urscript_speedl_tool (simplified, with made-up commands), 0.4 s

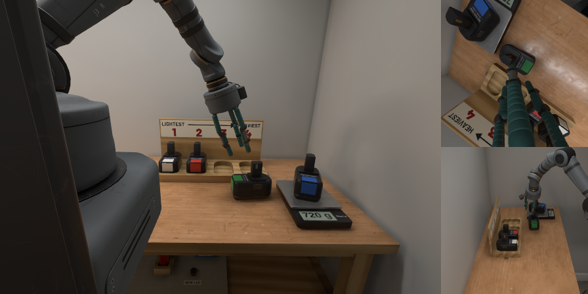R 66 198 635, 36 93 9, -22 18 -96, 54. Base. Camera 363, 1 30 95, 100 -2 0

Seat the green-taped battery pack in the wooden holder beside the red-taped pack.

speedl(in_tool([0.056, 0.040, 0.029, -0.11, 0.06, 0.30]), a=5)
rq_move(148)
set_base([0.000, 0.000, 0.000])
